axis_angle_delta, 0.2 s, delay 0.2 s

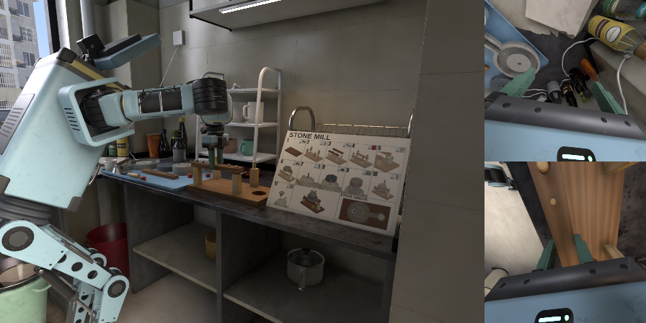R 464 -306 126, 0 -1 -100, 99 14 0, 35. L 462 530 280, 39 14 -91, 57 74 36, 110. Base. Camera -278 -1169 363, 71 68 -19, 70 -72 1

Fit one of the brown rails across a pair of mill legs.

right position: 0.0 -0.1 -1.0; rotation: 0.88 0.47 -0.06 0.6; gripper: 2.5
left position: 0.0 0.0 0.0
